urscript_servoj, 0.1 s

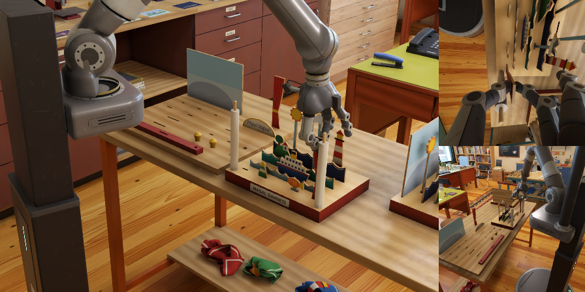R joints 22 36 -14 104 11 44 -78, 551 -288 210, 13 3 -99, 95 28 13, 0, tips 0 -12 175, 30 97 176, 0 11 178, -30 95 176. Torso joints 873. Base. Camera -412 -1423 917, 45 77 -44, 86 -50 0
servoj([0.3856, 0.6259, -0.2428, 1.8089, 0.1921, 0.7734, -1.3686])
rq_move(255)
set_thumb([0.000, -0.012, 0.175])
set_index([0.030, 0.097, 0.176])
set_middle([0.000, 0.011, 0.178])
set_ring([-0.030, 0.095, 0.176])
set_torso([0.873])
set_base([0.000, 0.000, 0.0000])

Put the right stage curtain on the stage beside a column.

servoj([0.3860, 0.6288, -0.2422, 1.8079, 0.1928, 0.7722, -1.3686])
rq_move(251)
set_thumb([0.000, -0.013, 0.175])
set_middle([0.000, 0.013, 0.178])
set_ring([-0.030, 0.094, 0.177])
set_base([0.000, 0.000, -0.0002])
